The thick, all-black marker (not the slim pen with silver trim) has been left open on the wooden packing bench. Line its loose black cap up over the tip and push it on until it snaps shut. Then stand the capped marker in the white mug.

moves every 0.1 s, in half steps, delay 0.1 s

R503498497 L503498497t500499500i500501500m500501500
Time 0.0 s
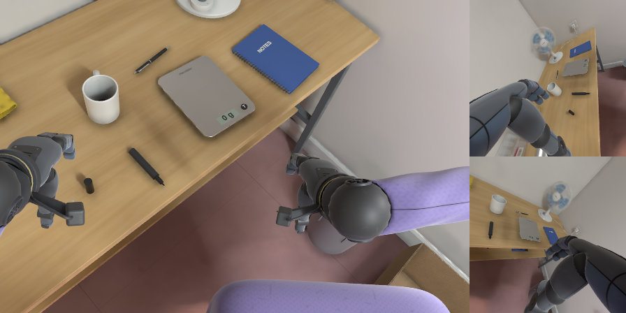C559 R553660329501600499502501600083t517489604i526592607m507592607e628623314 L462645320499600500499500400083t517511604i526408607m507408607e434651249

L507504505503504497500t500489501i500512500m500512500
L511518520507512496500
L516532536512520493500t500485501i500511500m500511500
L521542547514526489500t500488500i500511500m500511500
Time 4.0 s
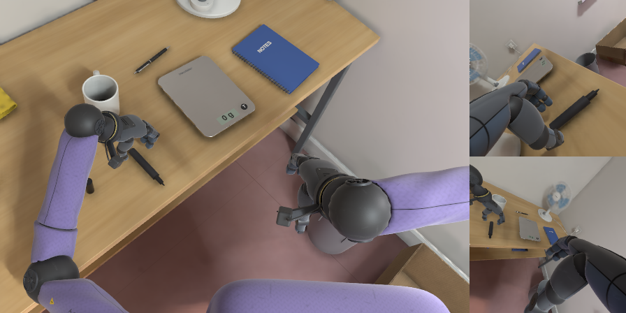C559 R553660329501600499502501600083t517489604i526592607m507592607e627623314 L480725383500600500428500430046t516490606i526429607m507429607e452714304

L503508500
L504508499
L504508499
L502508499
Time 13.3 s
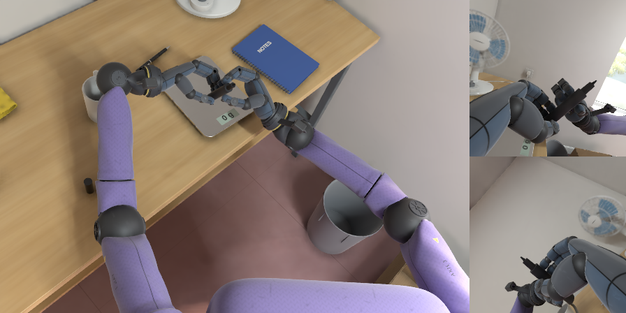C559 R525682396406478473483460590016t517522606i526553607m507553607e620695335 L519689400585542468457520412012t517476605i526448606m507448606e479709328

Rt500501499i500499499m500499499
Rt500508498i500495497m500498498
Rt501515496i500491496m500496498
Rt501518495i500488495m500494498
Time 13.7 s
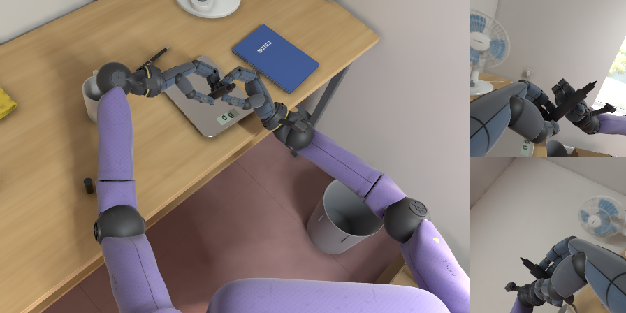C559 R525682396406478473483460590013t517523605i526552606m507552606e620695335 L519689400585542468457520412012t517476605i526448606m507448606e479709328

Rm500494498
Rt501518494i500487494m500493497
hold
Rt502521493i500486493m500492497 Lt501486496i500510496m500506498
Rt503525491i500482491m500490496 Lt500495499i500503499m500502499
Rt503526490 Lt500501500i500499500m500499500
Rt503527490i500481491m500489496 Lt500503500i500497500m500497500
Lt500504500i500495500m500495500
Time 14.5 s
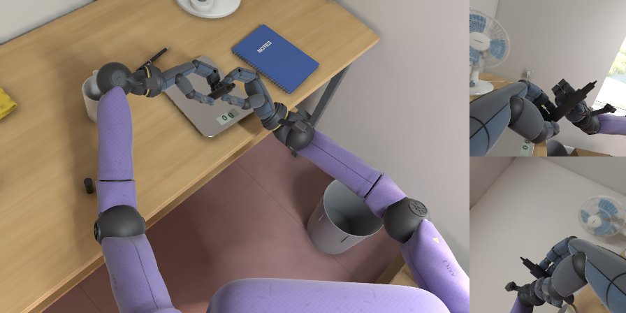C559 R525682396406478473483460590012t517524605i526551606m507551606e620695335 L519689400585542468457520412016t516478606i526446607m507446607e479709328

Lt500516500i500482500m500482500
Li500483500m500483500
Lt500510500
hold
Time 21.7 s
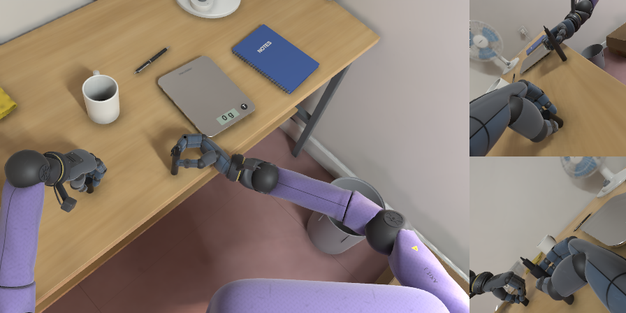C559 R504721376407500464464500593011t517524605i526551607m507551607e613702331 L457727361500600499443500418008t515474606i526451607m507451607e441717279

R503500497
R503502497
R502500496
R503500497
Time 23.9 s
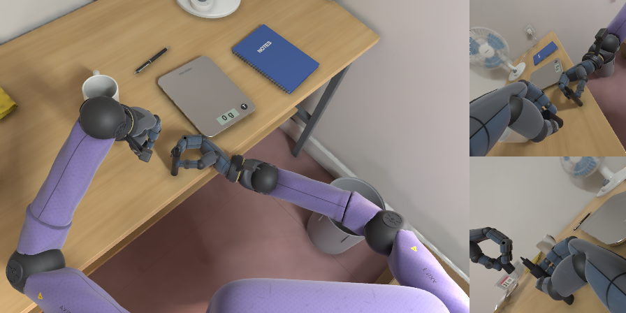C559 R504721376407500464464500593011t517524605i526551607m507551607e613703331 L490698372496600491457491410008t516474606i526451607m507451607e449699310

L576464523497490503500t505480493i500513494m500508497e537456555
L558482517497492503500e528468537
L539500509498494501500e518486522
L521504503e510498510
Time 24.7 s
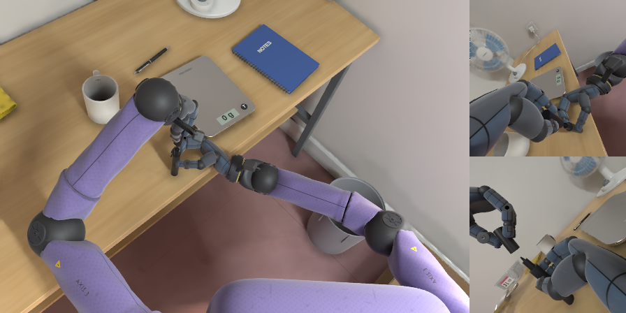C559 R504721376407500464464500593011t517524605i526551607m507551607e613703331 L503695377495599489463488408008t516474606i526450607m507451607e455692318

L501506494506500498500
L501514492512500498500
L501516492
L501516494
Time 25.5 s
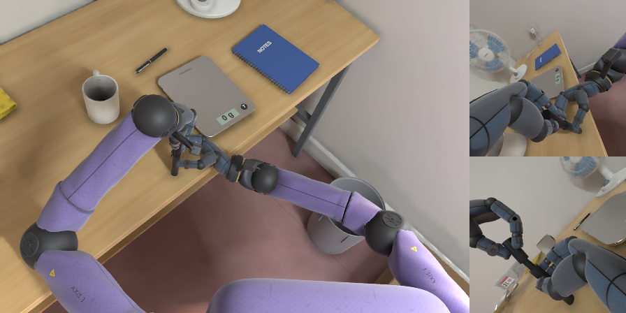C559 R504721376407500464464500593011t517524605i526551607m507551607e613703331 L503700376497600494463494407008t516474606i526450607m507451607e451696314

L497498490513500494500
L498500488519500492500
L499502493513500494500
L502506499504500499500
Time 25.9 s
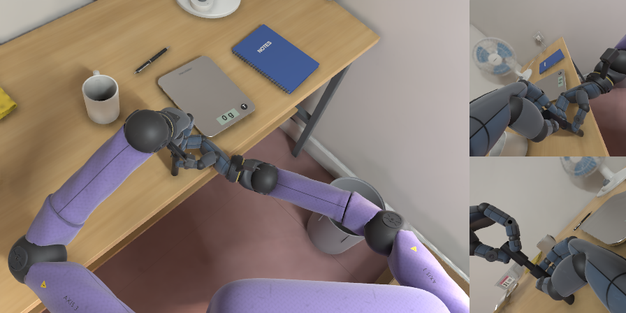C559 R504721376407500464464500593011t517524605i526551607m507551607e613703331 L502701374501600505463505407008t516474606i526450607m507451607e447698308

L503510500
L503512497
L502506499
L502500499
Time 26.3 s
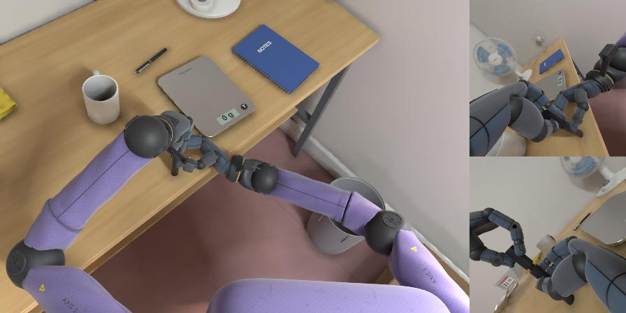C559 R504721376407500464464500593011t517524605i526551607m507551607e613703331 L502703375501600505463505407008t516474606i526450607m507451607e447700307

hold
hold
L502498496t504477491i500516491m500510495
L502502496t504476491
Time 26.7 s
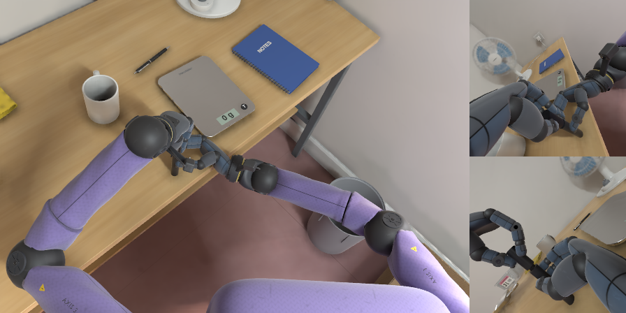C559 R504721376407500464464500593011t517524605i526551607m507551607e613703331 L502704375501600505463505407008t516474606i526451607m507451607e447700307

L502506499
L502506499
L502506499
L500508497t505474489i500517491
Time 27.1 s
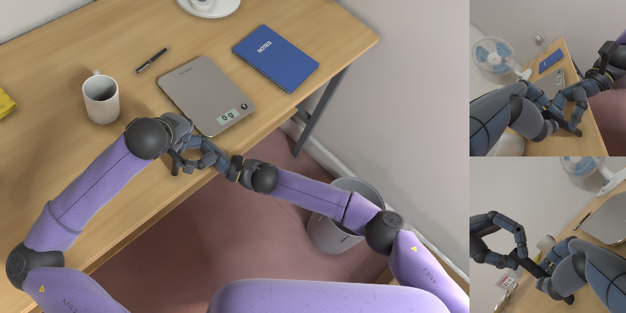C559 R504721376407500464464500593011t517524605i526551607m507551607e613703331 L503705375501600506463506407007t516474606i526451606m507451606e447700307

L500510497t505471487i500519490m500511495
L500514497t506468485i500520488m500512494
L502514499t506467484i500521487m500513494
L500518497
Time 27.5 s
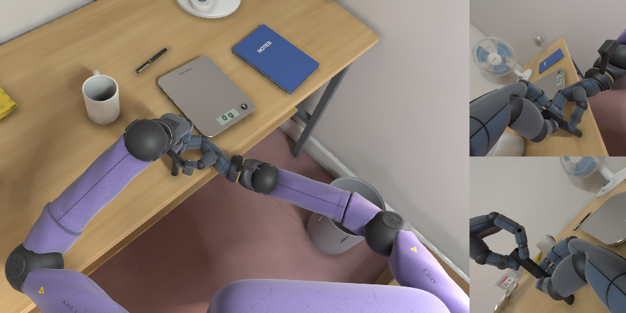C559 R504721376407500464464500593011t517524605i526551607m507551607e612703331 L503705375501600506463506407006t516473605i526451606m507451606e447701306

L500522497
L502498499500500500500
L502498499498500501500
L502500499
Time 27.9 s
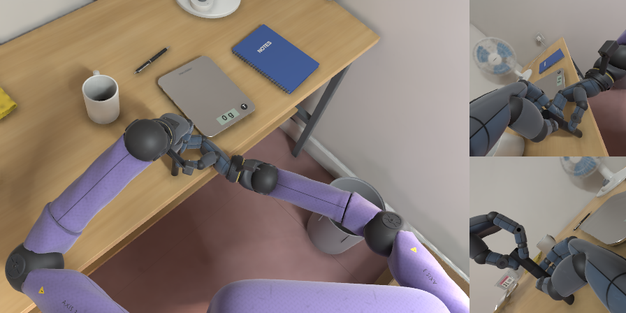C559 R504721376407500464464500593011t517524605i526551607m507551607e613703331 L503705375501600506463506407006t516473605i526451606m507451606e447701306

hold
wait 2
L502492496498500501500
L502486496
Lt505469486i500520489m500511495
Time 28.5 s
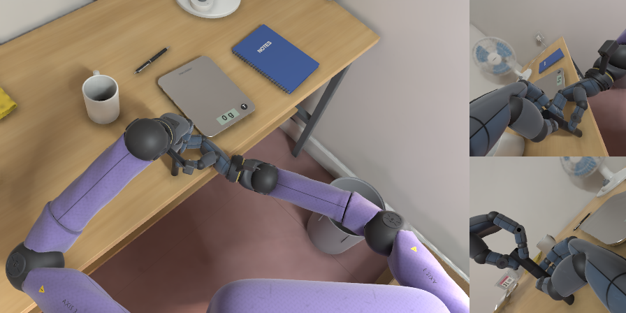C559 R504721376407500464464500593011t517524606i526551607m507551607e613703331 L502705375501600505463505407007t516473605i526451606m507451606e447700307

L502490499t505468485i500521488m500512494
Lt505467484i500522487
hold
R502496496500500500500
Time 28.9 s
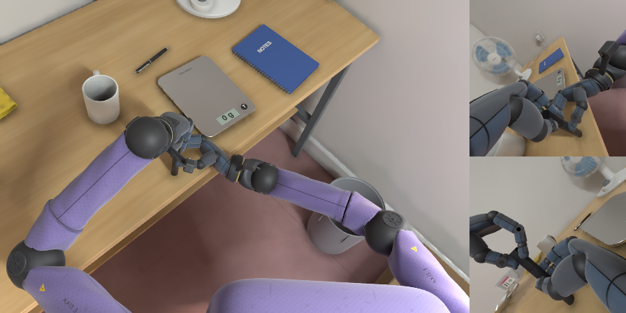C559 R504721376407499464464500593011t518524606i526551607m507551607e613703331 L502704375501600505463505407007t515473605i526451607m507451607e447700307

hold
hold
hold
R502496496
hold
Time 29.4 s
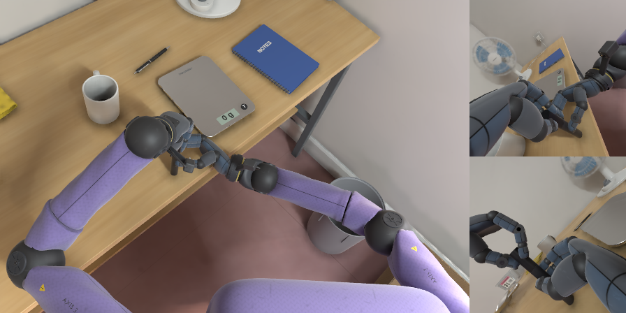C559 R504720376407499464464500593011t518524606i526551607m507551607e613702331 L502704375501600505463505407007t515473605i526451607m507451607e447700307

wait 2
Rt502525491i500482491
Rt500513497i500491496m500495498 Lt505473489i500518490m500510495
Rt500499500i500501500m500501500 Lt504476490i500516491
Rt500498500i500503500m500503500
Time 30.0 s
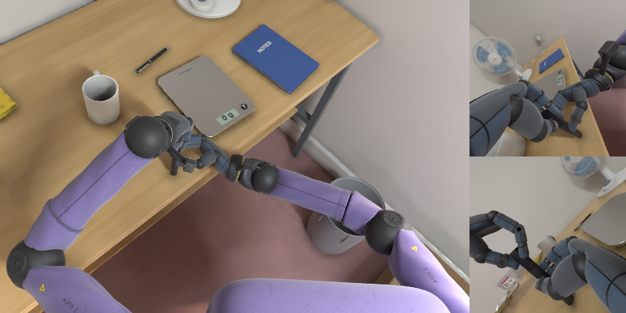C559 R504720376407499464464500593013t517522606i526551607m507551607e613702331 L502704375501600505463505407007t515473605i526451607m507451607e447700307

Rt500496500i500504500m500504500
Rt500490499i500513499m500513499
Rt500485500i500519500m500518500
R503496497t500490500i500515500
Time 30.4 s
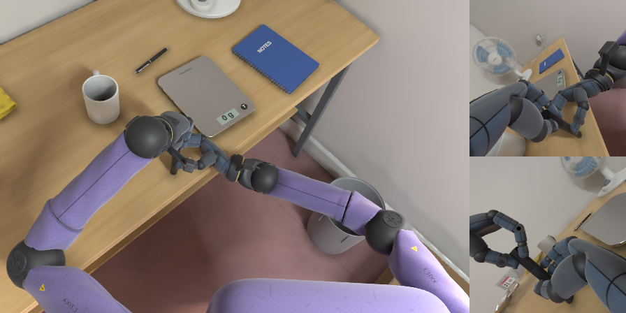C559 R504720376407500464464500593035t517513606i526564607m507564607e613702331 L502704375501600505463505407007t515473605i526451607m507451607e447700307

Rt499496500i500507500m500507500
hold
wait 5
R514496501 L494486502500498500500
R532494507 L483468514503494500500
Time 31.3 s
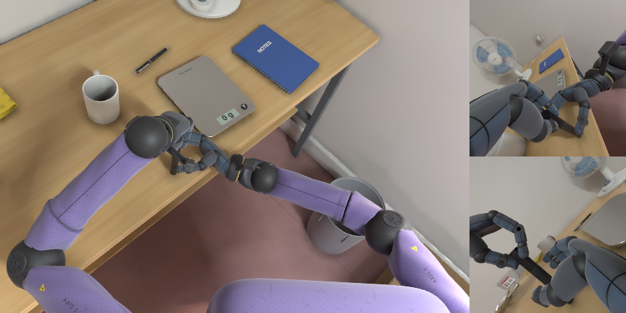C559 R504720376407500464464500593046t517509606i526571607m507571607e614702331 L502704375501600505463505407007t515473605i526451607m507451607e447699307

R547484513 L472448526504488502500
R555472517 L461436535504484505500
R558462517 L452428539505482506500
R554458515 L449426542507480505500
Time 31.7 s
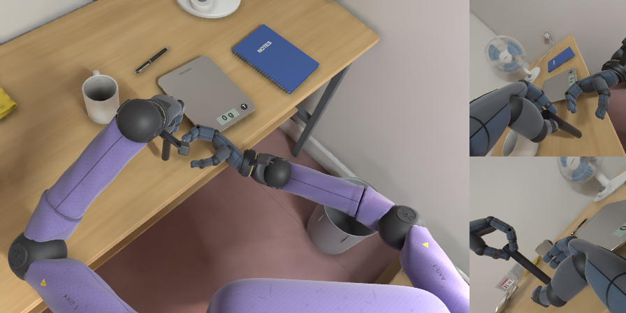C559 R514717380407500464464500593046t517509606i526571607m507571607e624698335 L495692382498600508472507404007t515473605i526451607m507451607e449693312

R543458511 L446430545507478505500t505474489i500517490
R532466507 L443438550507476505500t506471488i500519489m500511495
R520478502 L440450552508476506500t506468485i500521487m500512494
R510490500 L435462556506474508500t506467484i500522487m500513494
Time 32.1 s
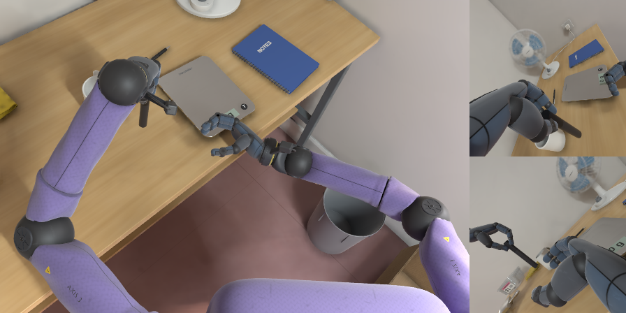C559 R523709383407500464464500593046t517509606i526571607m507571607e631693336 L482678393493599511489511401007t516473605i526451606m507451606e452685317

L433476558508472506500
L435488556509474508500
L446496547508478506500
L461500535507484505500
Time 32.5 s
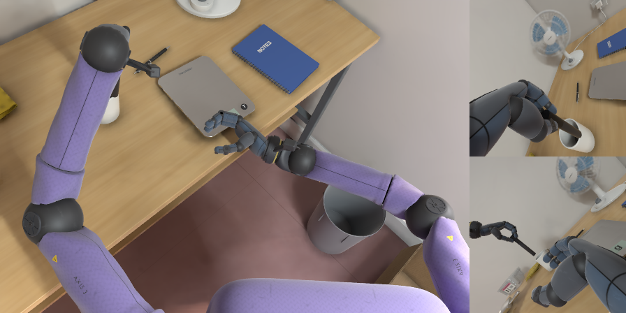C559 R523709383407500464464500593046t517509606i526571607m507571607e632693336 L466674405486598514508515401006t515473605i526451606m507451606e456680321

L477500519504490505500
Lt506470486i500520488m500511494
Lt505476491i500516492m500509496
L503498497
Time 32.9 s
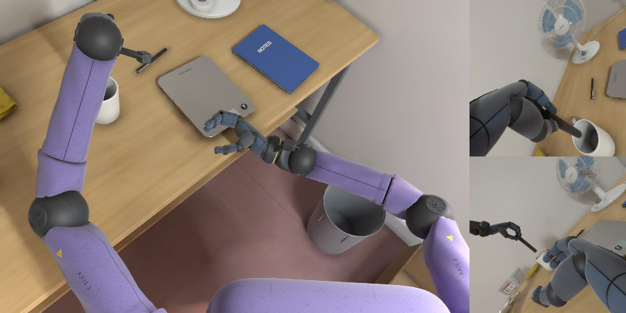C559 R523709383407500464464500593046t517509606i526571607m507571607e632693336 L462675409483597515514518402007t515473605i526451606m507451606e457680322

hold
Li500516491
hold
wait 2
L503520497502500499500
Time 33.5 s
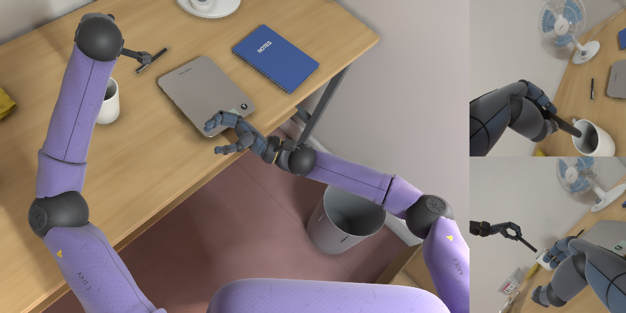C559 R523709383407500464464500593046t517509606i526571607m507571607e631693336 L462675410483597515513518402007t516474606i526451607m507451607e457680322

L503544497
L502560496503500500500
L502568496503500500500e483538480
L502572496504500499500
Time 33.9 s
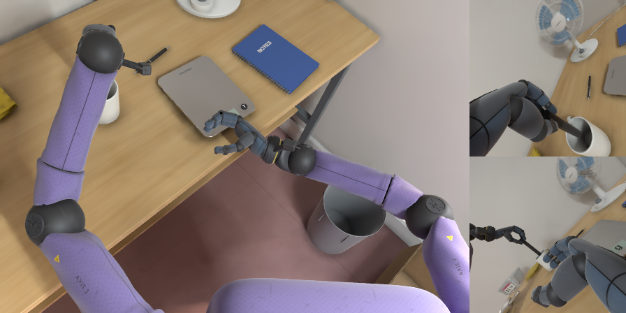C559 R523709383407500464464500593046t517509606i526571607m507571607e631693336 L462686409483597517513519403007t516474606i526451607m507451607e453688318

L503568497
L502556499
L500538497
L502518496503500500500
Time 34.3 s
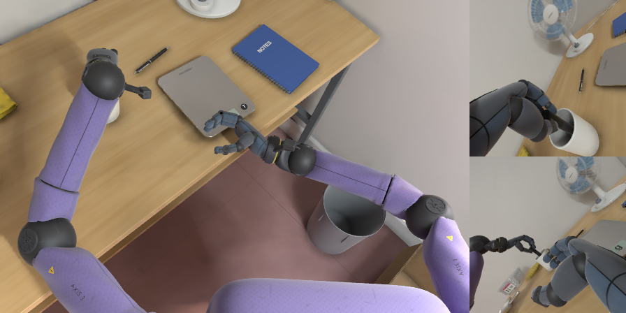C559 R523709383407500464464500593046t517509606i526571607m507571607e631693336 L462700410484597518513520403007t516474606i526451607m507451607e451694314

L503504497
hold
hold
L500498497
L500502497
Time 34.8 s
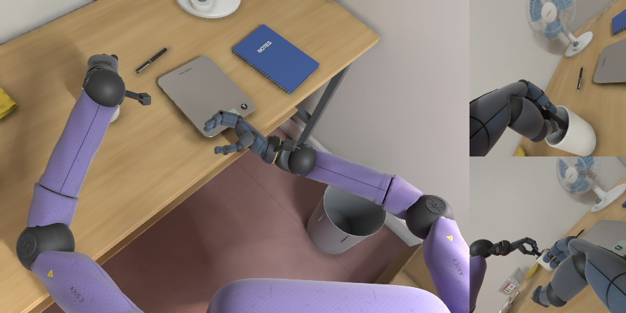C559 R523709383407500464464500593046t517509606i526571607m507571607e631693336 L462702410484597519513522403007t516474606i526451607m507451607e451695313

L503508497
L503508497
L503508497
L500496497t506472488i500518490m500510495
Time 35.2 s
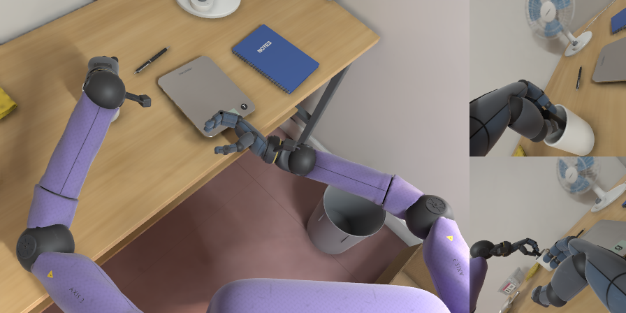C559 R523709383407500464464500593046t517509606i526571607m507571607e631693336 L462703409484597520513522403007t516474606i526451606m507451606e450696313

hold
hold
L503496497
hold
hold
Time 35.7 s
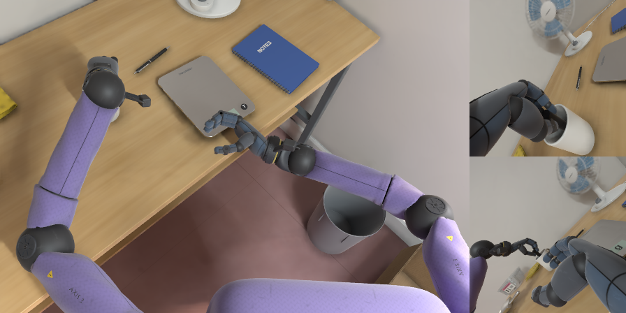C559 R523709383407500464464500593046t517509606i526571607m507571607e631693336 L462703409484597519513522403007t516474606i526451606m507451606e451696313

Lt503485496i500509496m500505498
Lt500499500i500501500m500501500
Lt500502500i500498500m500498500
Lt500503500i500496500m500496500
Lt501509499i500488499m500488499
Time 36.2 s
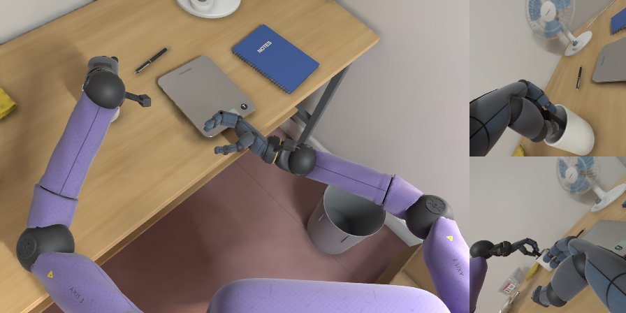C559 R523709383407500464464500593046t517509606i526571607m507571607e631693336 L462703409484597519513522403011t515476606i526449607m507449607e451696313

Lt501519499i500477499m500477499
Lt501514500i500482500m500482500
Lt500507500i500491500m500491500
Lt500501500
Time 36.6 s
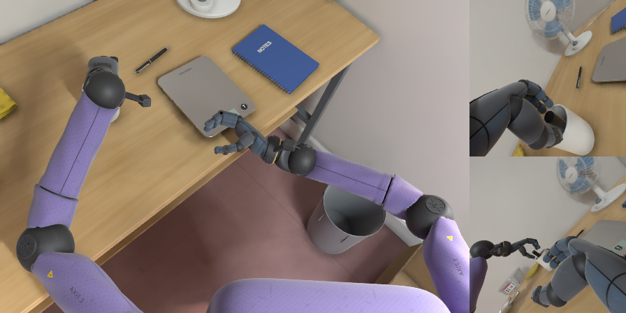C559 R523709383407500464464500593046t517509606i526571607m507571607e631693336 L462703409484597519513522403046t516491606i526429607m507429607e451696313

Lt500499500
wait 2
L503482495
L506458492
L510432490
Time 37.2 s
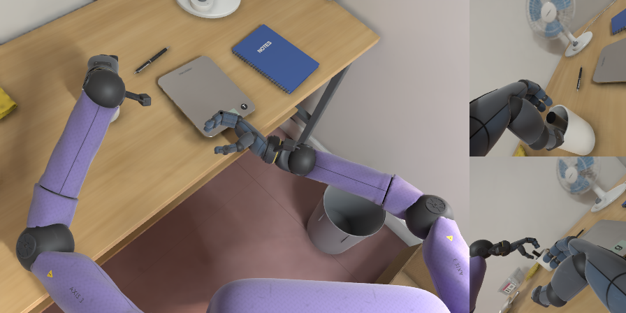C559 R523709383407500464464500593046t517509606i526571607m507571607e631693336 L463700409484597519513522403046t516490606i526429607m507429607e451694314

L511414488
L510416490
L506434492
L505458496
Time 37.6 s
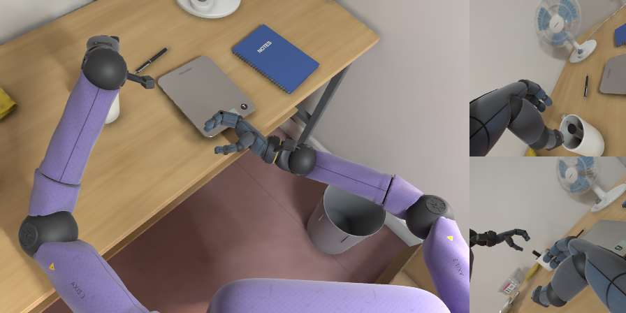C559 R523709383407500464464500593046t517509606i526571607m507571607e631693336 L464683407484597519513522403046t516490606i526429607m507429607e453687317

L503478497
hold
hold
hold
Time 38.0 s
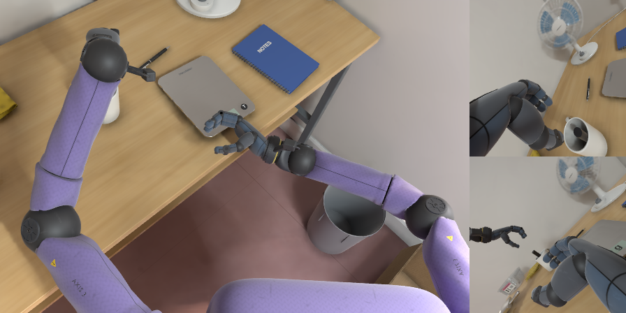C559 R523709383407500464464500593046t517509606i526571607m507571607e631693336 L464681407484597519513522403046t516490606i526429607m507429607e454686318

hold
hold
hold
hold
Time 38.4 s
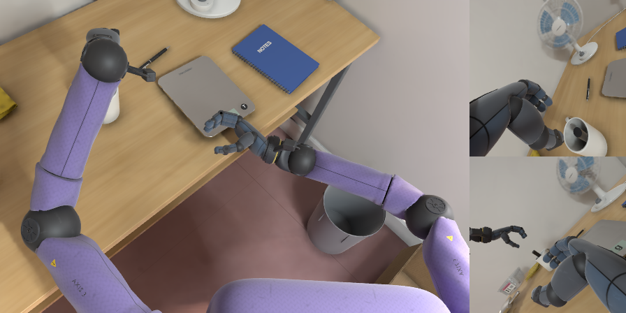C559 R523709383407500464464500593046t517509606i526571607m507571607e631693336 L464681407484597519513522403046t516490606i526429607m507429607e454686318

hold
hold
hold
hold
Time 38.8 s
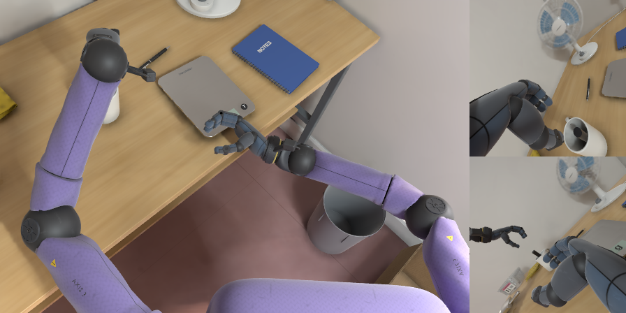C559 R523709383407500464464500593046t517509606i526571607m507571607e631693336 L464681407484597519513522403046t516490606i526429607m507429607e453686318

done
